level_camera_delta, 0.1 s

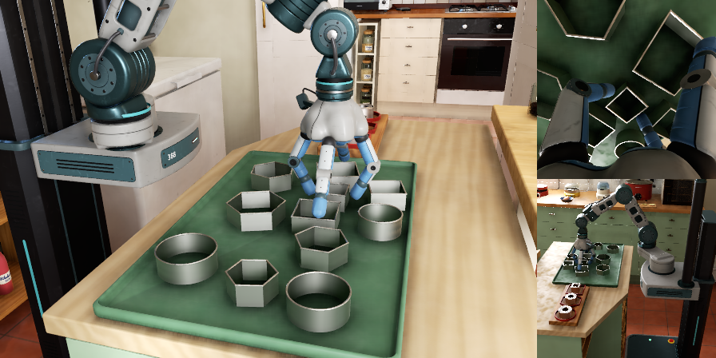R 102 341 787, 1 100 0, 96 -1 -29, 59, tips 0 -39 157, 124 0 138, 0 39 158, -124 0 139. Base. Camera 383, -1 38 93, 100 3 0

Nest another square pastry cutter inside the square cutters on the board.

R500500500500500500491t500505500i499500501m500495500r501500501 B500500500
